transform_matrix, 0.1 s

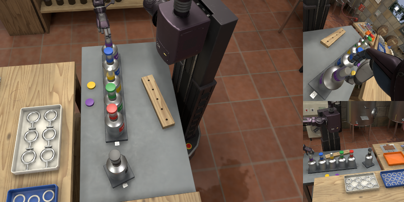R 253 -368 256, 0 0 -100, 18 98 0, 39, tips 12 13 104, 20 65 105, 5 65 106, -8 34 52, -18 33 47. Base. Camera 543 658 1250, -27 -46 -85, -89 45 4
matrix: -0.984 0.180 -0.001 0.253 0.180 0.984 0.003 -0.368 0.002 0.003 -1.000 0.256; gripper: 0.039; thumb: 0.012 0.013 0.104; index: 0.020 0.065 0.105; middle: 0.005 0.065 0.106; ring: -0.008 0.034 0.052; little: -0.018 0.033 0.047
base: 0.000 0.000 0.000

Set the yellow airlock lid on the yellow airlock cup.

matrix: -0.984 0.180 -0.002 0.259 0.180 0.984 0.003 -0.368 0.003 0.003 -1.000 0.260; gripper: 0.056; thumb: 0.012 0.002 0.104; index: 0.020 0.077 0.105; middle: 0.005 0.077 0.106; ring: -0.008 0.034 0.054
